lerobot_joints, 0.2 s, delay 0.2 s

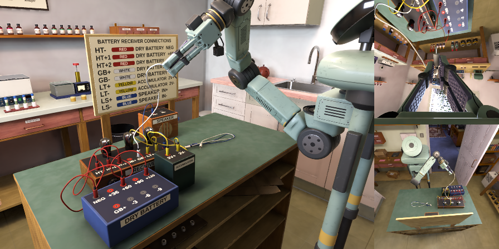R joints -1 118 -43 94 91 -97 36, 493 434 404, 35 64 -68, -92 38 -11, 10. Torso joints 604. Base. Camera -23 864 482, 68 -65 -35, -69 -73 1
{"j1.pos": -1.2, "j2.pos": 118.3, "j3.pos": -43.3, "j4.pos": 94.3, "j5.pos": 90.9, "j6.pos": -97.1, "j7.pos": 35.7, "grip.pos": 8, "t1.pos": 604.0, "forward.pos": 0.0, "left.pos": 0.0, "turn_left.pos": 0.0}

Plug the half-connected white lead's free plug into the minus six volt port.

{"j1.pos": -8.7, "j2.pos": 107.6, "j3.pos": -51.3, "j4.pos": 102.7, "j5.pos": 78.1, "j6.pos": -90.0, "j7.pos": 41.4, "grip.pos": 0, "t1.pos": 603.4, "forward.pos": 0.0, "left.pos": 0.1, "turn_left.pos": 0.0}
